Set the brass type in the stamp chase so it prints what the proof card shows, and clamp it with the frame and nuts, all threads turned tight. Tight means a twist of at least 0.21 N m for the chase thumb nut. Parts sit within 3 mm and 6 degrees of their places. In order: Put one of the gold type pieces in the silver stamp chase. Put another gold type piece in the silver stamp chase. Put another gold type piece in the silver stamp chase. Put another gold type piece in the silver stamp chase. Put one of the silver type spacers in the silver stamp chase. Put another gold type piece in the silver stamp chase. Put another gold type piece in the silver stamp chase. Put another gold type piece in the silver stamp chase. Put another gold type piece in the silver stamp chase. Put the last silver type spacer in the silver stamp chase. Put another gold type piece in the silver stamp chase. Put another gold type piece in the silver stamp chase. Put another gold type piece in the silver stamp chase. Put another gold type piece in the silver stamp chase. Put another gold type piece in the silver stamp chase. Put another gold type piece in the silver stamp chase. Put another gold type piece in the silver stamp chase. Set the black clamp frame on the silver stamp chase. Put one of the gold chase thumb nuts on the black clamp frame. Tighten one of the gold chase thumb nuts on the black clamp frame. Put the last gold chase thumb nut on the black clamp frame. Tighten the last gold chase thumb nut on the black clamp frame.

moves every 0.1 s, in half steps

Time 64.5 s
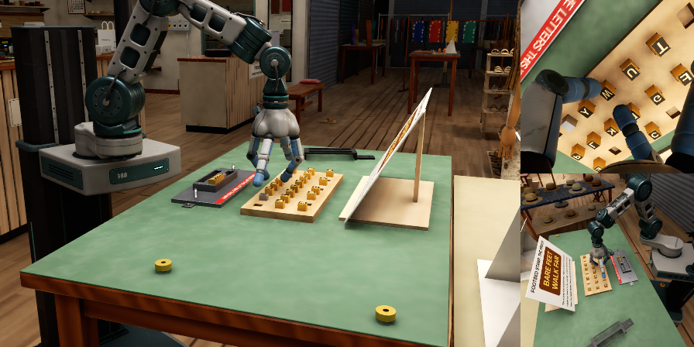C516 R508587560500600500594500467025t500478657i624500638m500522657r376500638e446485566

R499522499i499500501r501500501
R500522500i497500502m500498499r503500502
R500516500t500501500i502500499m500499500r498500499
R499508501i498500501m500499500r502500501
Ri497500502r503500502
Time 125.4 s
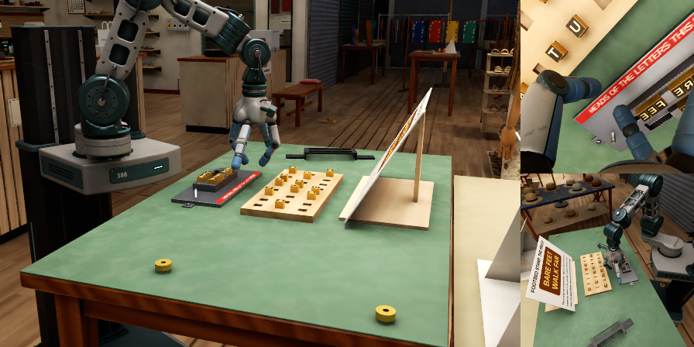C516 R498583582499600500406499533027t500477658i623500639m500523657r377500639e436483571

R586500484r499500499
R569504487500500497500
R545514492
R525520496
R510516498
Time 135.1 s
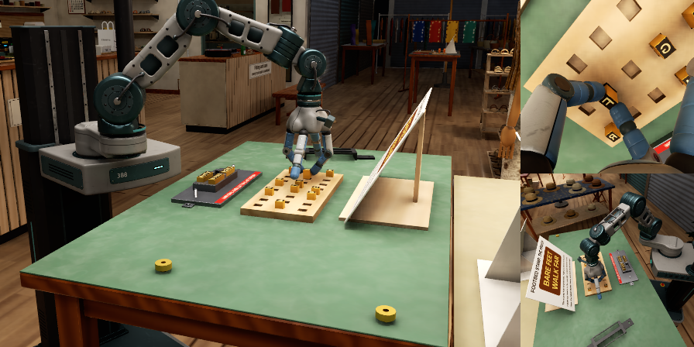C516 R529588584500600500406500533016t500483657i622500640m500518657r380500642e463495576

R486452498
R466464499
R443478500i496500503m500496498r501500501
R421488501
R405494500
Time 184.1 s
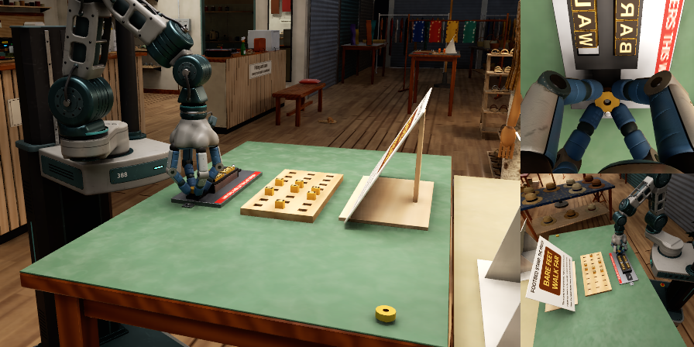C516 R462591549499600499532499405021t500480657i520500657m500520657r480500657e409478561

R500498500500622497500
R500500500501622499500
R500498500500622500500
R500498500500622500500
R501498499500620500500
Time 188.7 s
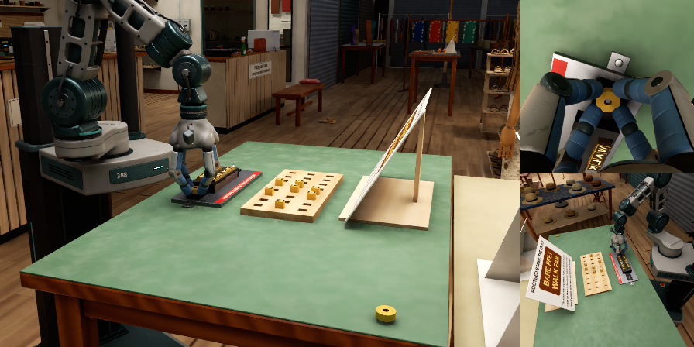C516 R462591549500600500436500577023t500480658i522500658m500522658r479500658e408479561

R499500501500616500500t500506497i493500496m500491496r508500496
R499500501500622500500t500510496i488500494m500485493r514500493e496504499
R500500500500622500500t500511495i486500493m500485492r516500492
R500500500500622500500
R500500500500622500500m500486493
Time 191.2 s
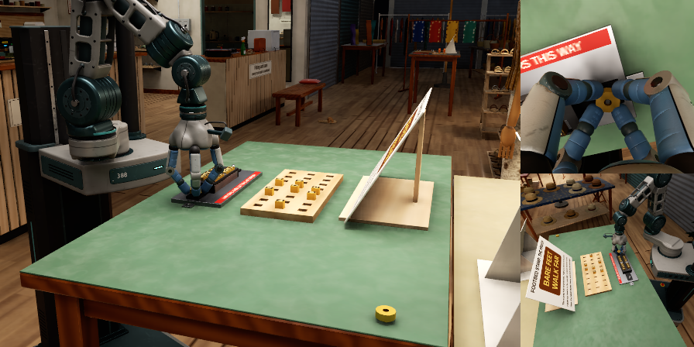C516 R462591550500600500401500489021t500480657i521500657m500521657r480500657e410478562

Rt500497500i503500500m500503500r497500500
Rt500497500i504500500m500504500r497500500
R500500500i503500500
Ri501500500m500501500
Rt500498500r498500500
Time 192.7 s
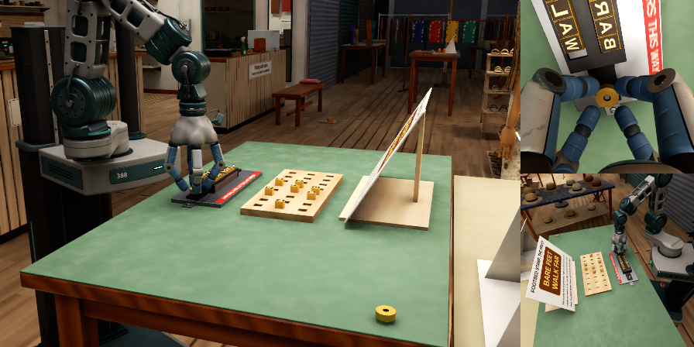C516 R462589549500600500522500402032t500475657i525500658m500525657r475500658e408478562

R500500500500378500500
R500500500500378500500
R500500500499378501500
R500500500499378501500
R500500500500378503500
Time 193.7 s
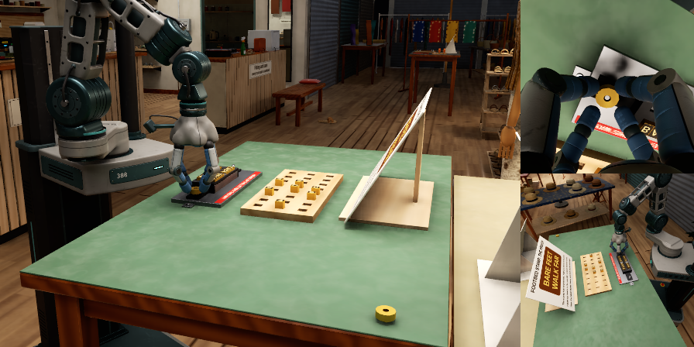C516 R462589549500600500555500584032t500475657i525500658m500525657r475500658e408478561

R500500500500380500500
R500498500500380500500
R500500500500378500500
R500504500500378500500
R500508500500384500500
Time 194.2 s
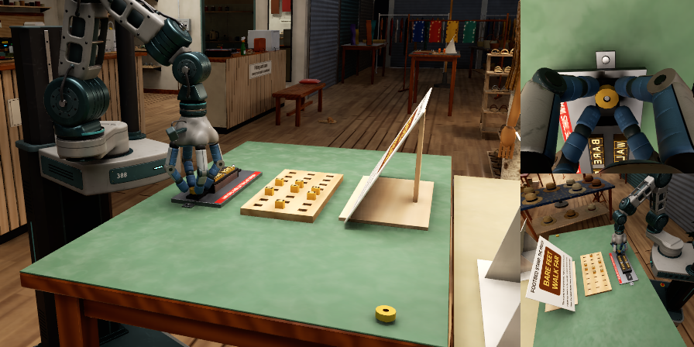C516 R462590549499600500450500587032t500475657i525500658m500525657r475500658e408479561

R500510500499392499500
R500508500499422499500t500505500i495500500m500496500r505500500
R500504500500464500500
R500502500500514500500i495500500m500496500r505500500e497506497
R500500500500562500500t500505500i494500500m500496500r505500500
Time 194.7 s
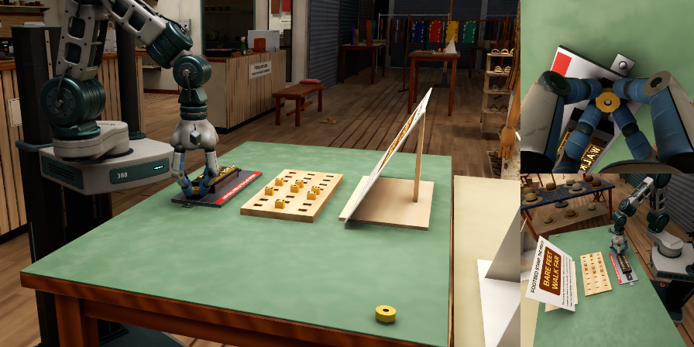C516 R462591549500600500424500565024t500479657i521500658m500522657r479500658e408479560

R497500500500594500500t500505500i499500500m500501500r500500499
R500500500500610500500t500503498i494500497m500496498r507500497
R500500500500618500500t500506496i488500494m500490495r513500494
R499500501500622500500t500509494i483500491m500484492r517500492
R500500500500622500500m500485493
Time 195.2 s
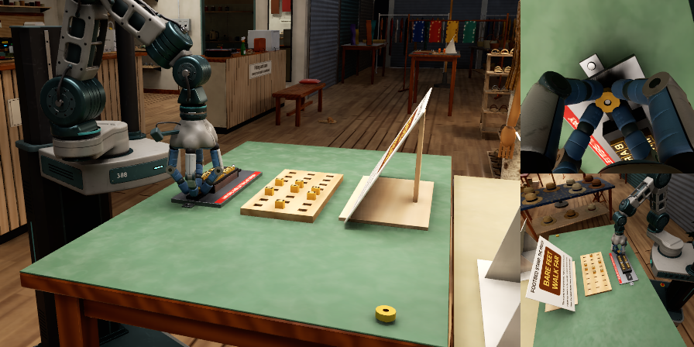C516 R462591549499600500517500599021t500481657i520500658m500521657r480500657e409479560

R500500500500622500500
R500498500500622500500
R501500501500622500500t500508496
R501500501500620500500
R500498500499620499500
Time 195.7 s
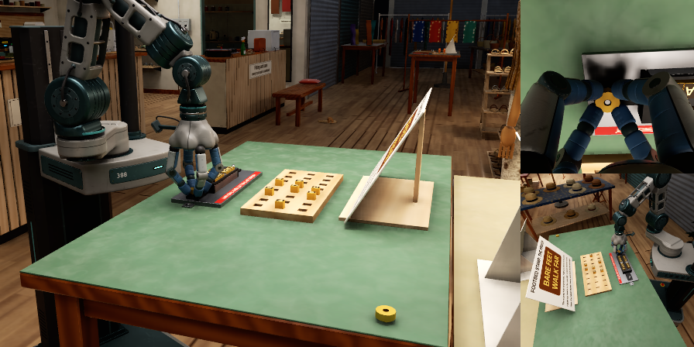C516 R462592549500600500596501529021t500481656i520500657m500520657r480500657e409479561

R500498500499622499500
R500500500500622500500e497504497
R501500499501622499500
R501498499501622499500
R501500499500622500500
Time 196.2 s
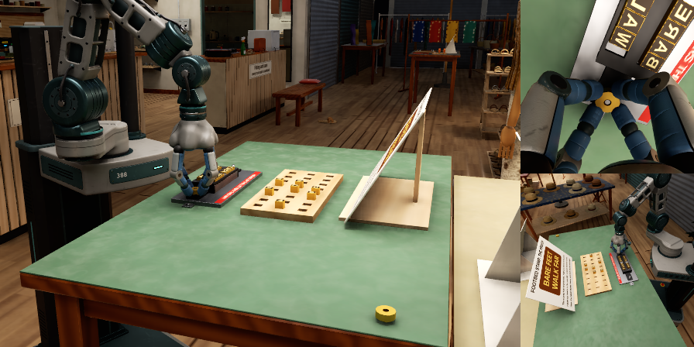C516 R462592550500600500569500427021t500480656i520500657m500520657r480500657e409479561

R501500499500620500500
R501498499499620499500
R501500499500622500500
R501500499500622500500
R501498499499622499500
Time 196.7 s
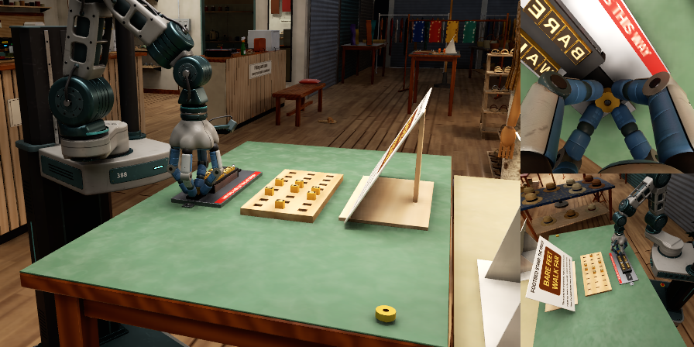C516 R462592550499600500466500406021t500481656i520500657m500520657r480500657e410478561

R499500499499622499500
R499500499499622499500
R499500499500616500500
R499500499500606500500
R499498499500580500500t500504498i492500496m500493497r508500496
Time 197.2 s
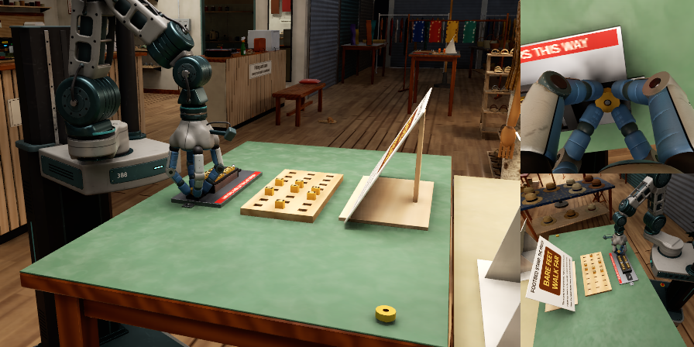C516 R462592550500600500402500480021t500481656i520500657m500520657r480500657e411478562

R500498500500542500500t500501500i501500500m500501500r499500500
R500500500500514500500t500498500i502500500m500502500r498500500
Rt500496500i503500500m500503500r497500500
hold
Rt500498500
Ri503500500r498500500
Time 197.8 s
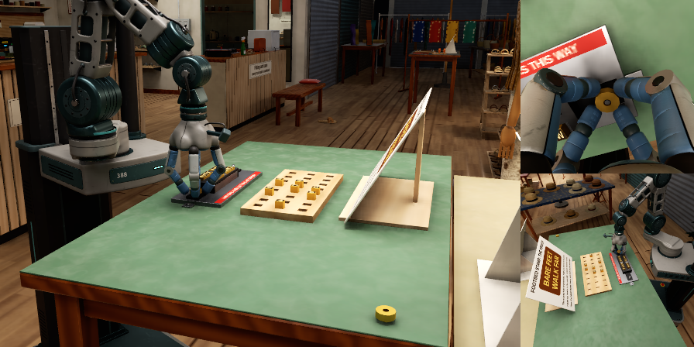C516 R462592549500600500400500492028t500476657i523500658m500524657r477500658e411478562

R500498500500492500500t500499500i502500500m500501500r498500500
R500494500500460500500t500499501
R500488500500424500500
R500490500500396500500t500499501
R500494500500384500500
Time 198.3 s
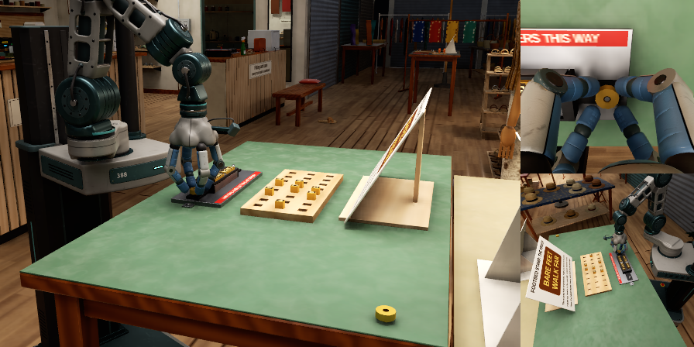C516 R462590549500600500416500446031t500475658i525500658m500525657r475500658e409478562

R500498500500378500500
R500498500500378500500
R500500500500378500500
R500500500500378500500
R500500500500378500500m500501501
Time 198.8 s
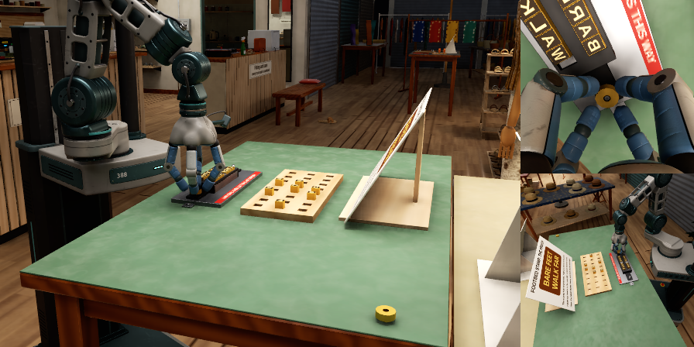C516 R462590549500600500511500401031t500475658i525500658m500525657r475500658e408478562

R500500500500378500500
R500500500500378500500
R500500500499378501500e496506496
R500500500499378501500
R499500499501378501500
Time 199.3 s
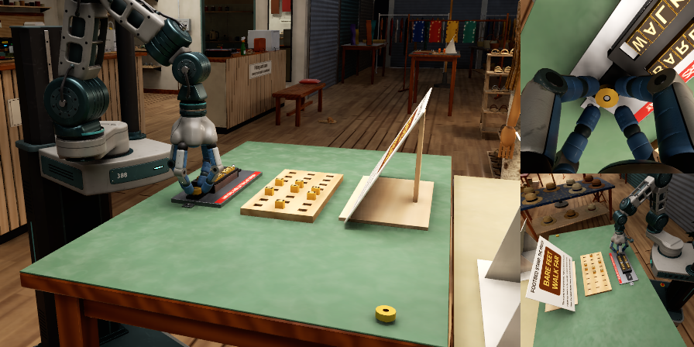C516 R462590549500600499594500466032t500475658i525500658m500526658r475500658e407479561

R500500500501378501500
R500500500500378500500
R500498500500378500500
R500498500500378500500
R500500500500378500500
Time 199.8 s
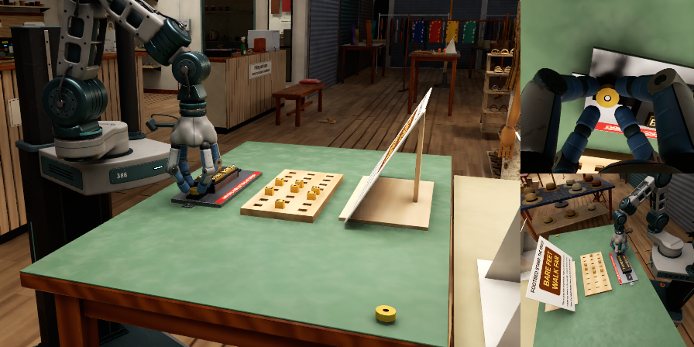C516 R462589549500600500572500569032t500475658i525500658m500526658r475500658e407479561

R500500500499378499500
R500500500499378499500
R500500500499378501500
R500504500499378501500
R501506501500380500500
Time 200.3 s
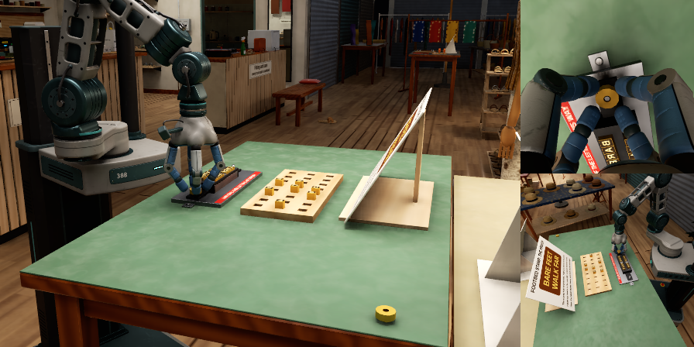C516 R462590549500600500469500595032t500475658i525500658m500526658r475500658e408479561

R500508500500388500500
R500510500500404500500t500506500i495500500m500494500r505500500
R500508500500444500500
R500502500500488500500t500506500i495500500m500494500r505500500
R500500500500540500500t500501500i494500500m500494500r505500500
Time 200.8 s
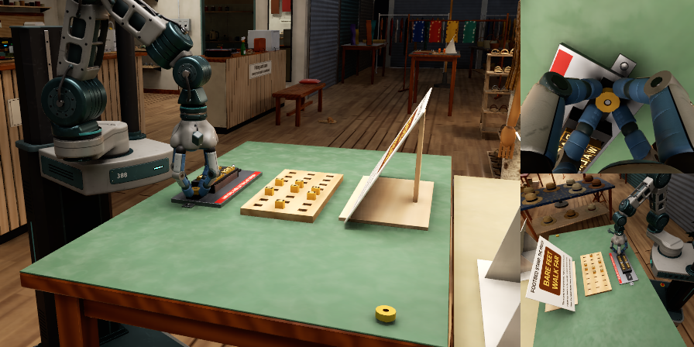C516 R462592549500600500418500557024t500479658i522500658m500522658r478500658e409479560

R500500500500580500500t500504498i495500498m500495498r504500498
R500500500500606500500t500509495i488500494m500487493r512500494
R500500500499618499500t500514492i480500488m500480488r519500489
R500500500499622499500t500515492i479500488m500478487r521500488e497502500
R500498500500622500500
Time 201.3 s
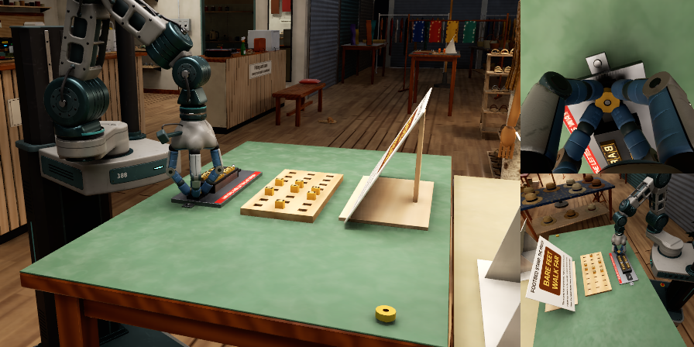C516 R462592549500600499496501600020t500481657i520500657m500520657r481500657e409479561

R500498500500622500500m500479489r520500489
R500498500500622500500
R500498500500622500500
R500498500500624500500
R500498500500624500500
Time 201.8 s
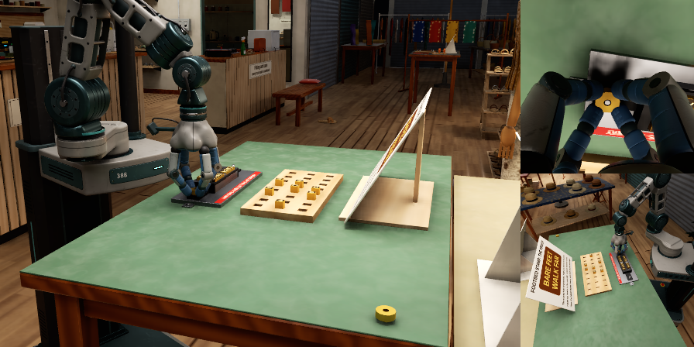C516 R462592549500600500582500557020t500481657i520500657m500520657r481500657e409479561

R500498500500622500500
R500498500500622500500e497502497
R500498500500622500500
R500498500499622499500
R501498499500624500500
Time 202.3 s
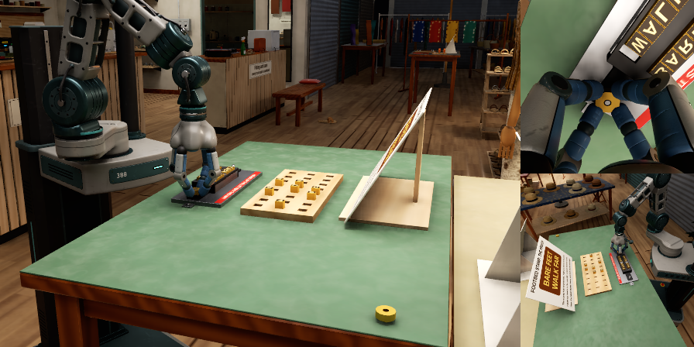C516 R462592550500600500582500442020t500481657i519500657m500520657r480500657e409479561

R501498499500624500500
R500498500500620500500
R500498500500612500500
R500500500500602500500
R500500500500588500500
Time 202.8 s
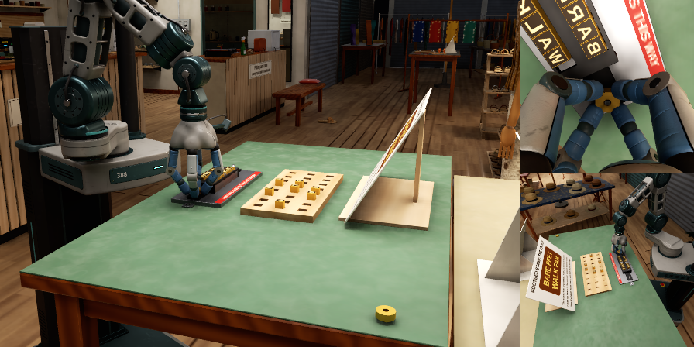C516 R462592550499600500491500400020t500481657i520500657m500520657r480500657e410478561

R501498499500574500500
R500498500499568499500
R500498500499568499500
R499498499500570500500
R500498497500570500500
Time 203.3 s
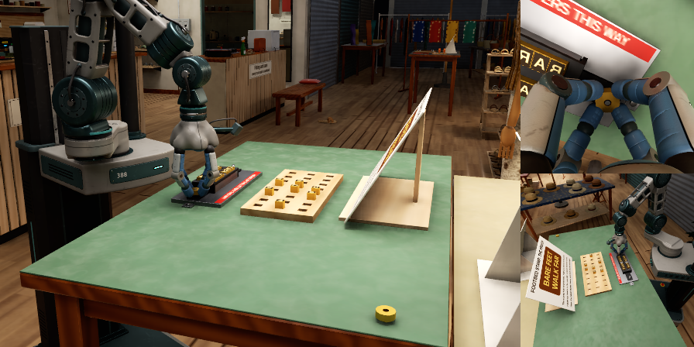C516 R462592550500600500435500424021t500481657i520500657m500521658r480500657e410478561

R499498499500570500500e496504499
R499500499500570500500t500514494m500476487
R497500500500568500500
R500500500500564500500m500475486
R500500500501542499500
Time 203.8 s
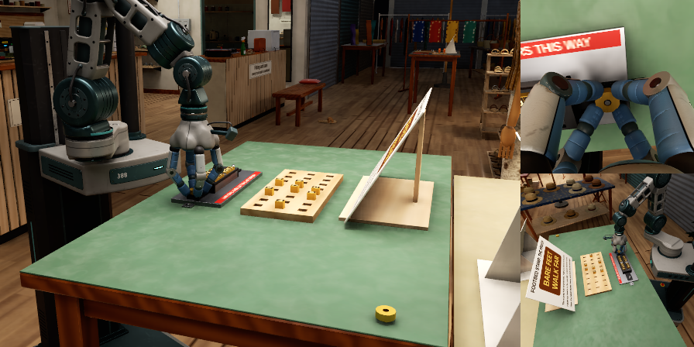C516 R462592550499600499404499474022t500481657i519500657m500522658r480500657e410478562

hold
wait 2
Rt500506497i489500495m500487494r510500495
Rt500500499i499500500m500499500r499500500
Rt500498500i502500500m500502500r498500500
Rt500496500i504500500m500505500r496500500
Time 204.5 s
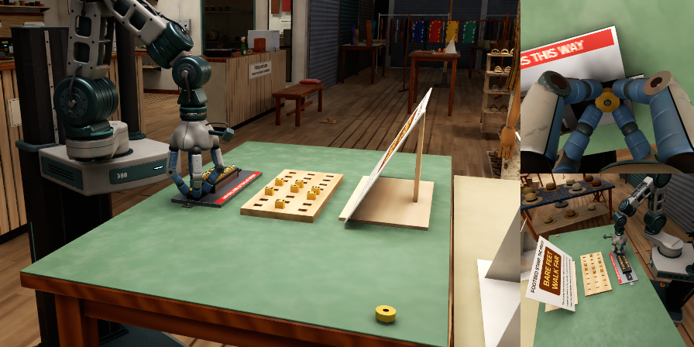C516 R462592549500600500402500480025t500479657i522500658m500522658r478500657e410478562

Ri504500500
hold
Rt500498500
Rt500498500r499500500
R500492500t500493501i505500500m500505500r494500501
R500478500
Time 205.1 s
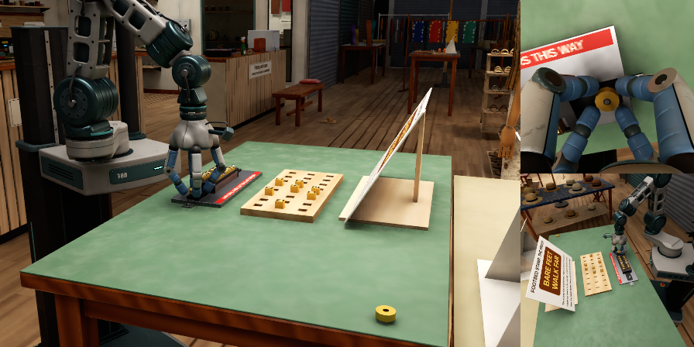C516 R462591549500600500402500481037t500473658i527500658m500528658r473500657e410478562

R500464500t500495500i505500500r495500500
R500454500
R500454500
R500462500r499500500
R500476500
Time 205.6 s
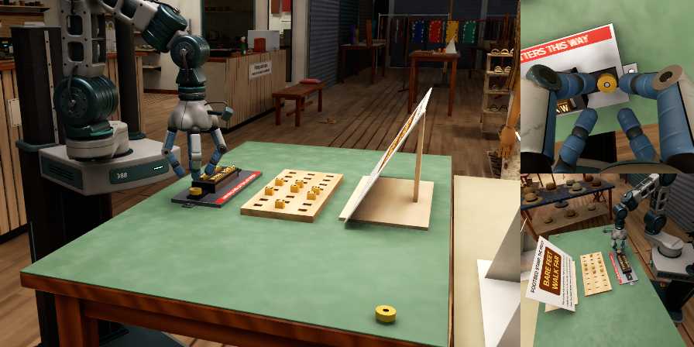C516 R462580549500600500402500481043t500469657i531500658m500531658r470500657e402477563

hold
R500498500
hold
hold
B497500497
B490500487
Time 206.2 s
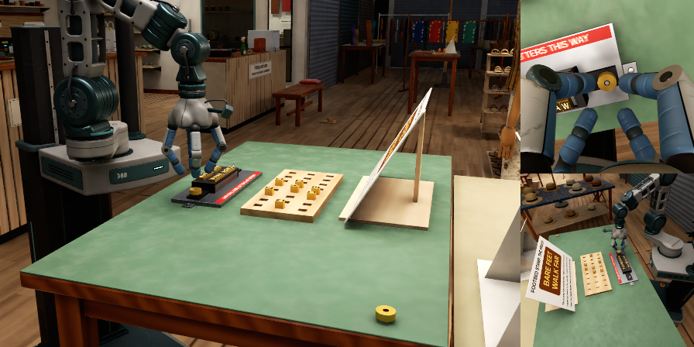C516 R462579549500600500402500481043t500469657i531500658m500531658r470500657e401477564

R499498501 B479501471
B468501455
B458502443
R497500500 B451503433
R497500500500502500500 B447504426
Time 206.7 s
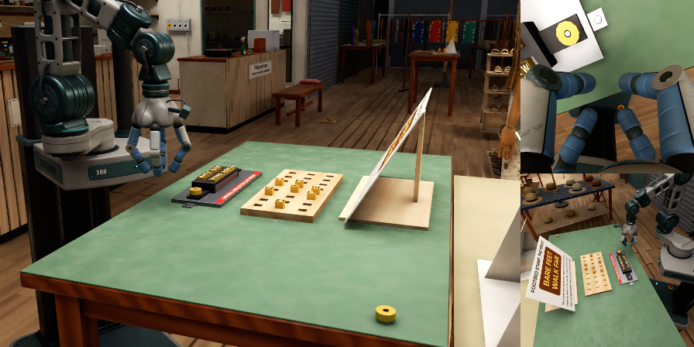C516 R438579552500600500400500497043t500469657i531500658m500531658r470500657e380477576

B444505424
B443505425
B445505430
B449504437
B455503446
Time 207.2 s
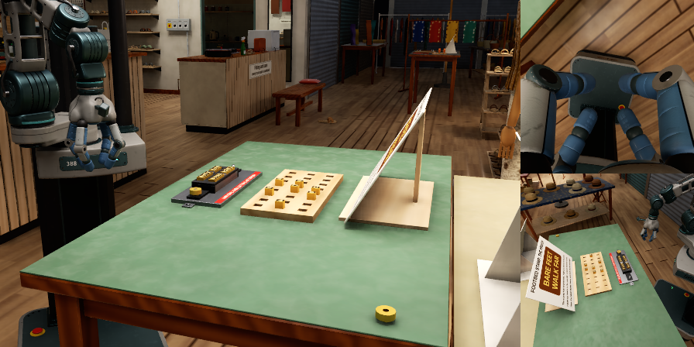C516 R399579563500600500403500525043t500469657i531500658m500531658r470500657e351477602

B464503456
B475502469
R503500497 B486501485
R504500498 B497501495
B508501490
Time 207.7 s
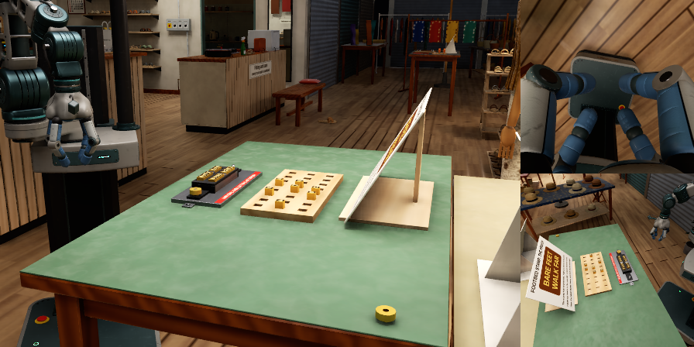C516 R387579571500600500406500535043t500469657i531500658m500531658r470500657e342477614

B519501476
B529500460
B538499446
R497502497 B545498437
B551497431
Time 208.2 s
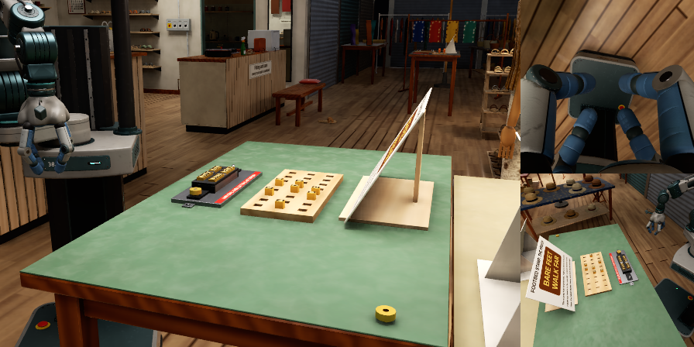C516 R376579550500600500412500548043t500469657i531500658m500531658r470500657e338477599

B556497425
B559496422
B559496421
B558496423
B555496427
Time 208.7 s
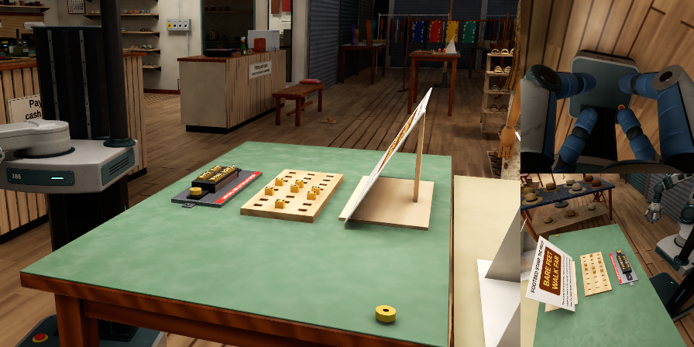C516 R346580518500600500429500570043t500469657i531500658m500531658r470500657e323477575

B550496433
B544497443
B536498455
B527498466
R501498501 B517499479
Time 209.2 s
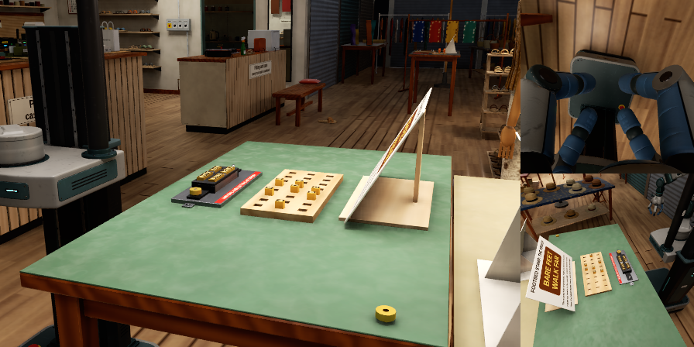C516 R319580500500600500445500583043t500469657i531500658m500531658r470500657e309477561

B508499493
R504498501499498501500 B502499504
B502499512
B504499520
B507499527
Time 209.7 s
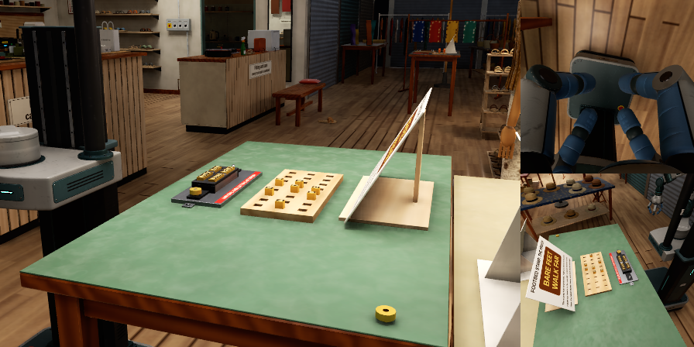C516 R320579497500600500443500582043t500469657i531500658m500531658r470500657e308477558

B508499533
R503500500 B510499540
B512500547
B514500553
B515500559
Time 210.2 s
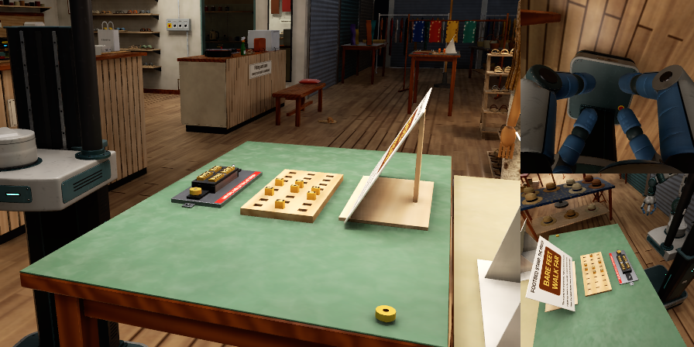C516 R334579488500600500431500572043t500469657i531500658m500531658r470500657e313477547

B516500564
B518500570
B519501575
B520501580
B521501582
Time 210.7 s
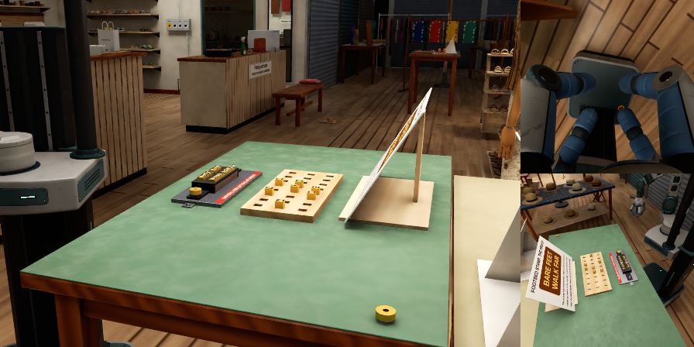C516 R360579479500600500415500552043t500469657i531500658m500531658r470500657e324477530

B522501584
R501500499 B522501588
B522502589
R501500501 B522502589
B523502588
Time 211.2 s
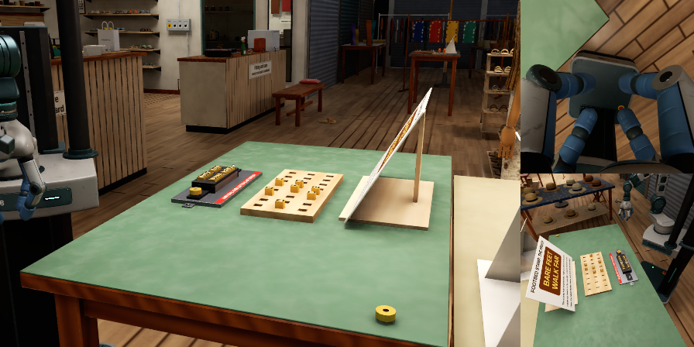C516 R393579476500600500403500523043t500469657i531500658m500531658r470500657e343477514

B523502586
B522502585
B521502582
B520502578
B519502574
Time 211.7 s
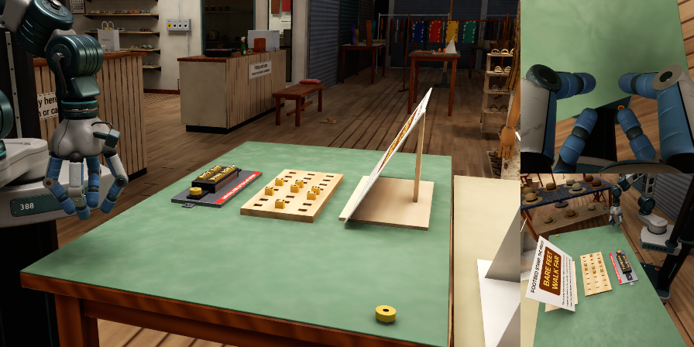C516 R422579482500600500400500496043t500469657i531500658m500531658r470500657e366477504

B518502569
B517501564
R499500499 B516501558
B514501553
B512501547
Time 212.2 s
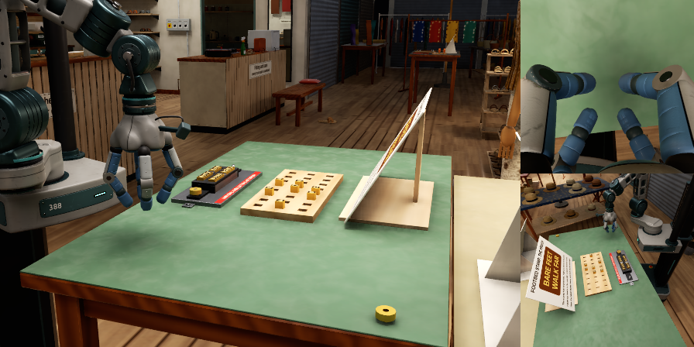C516 R446579496500600500405500469043t500469657i531500658m500531658r470500657e385477502

B511501539
B509501532
B507501525
B505501518
R499500499 B503501510
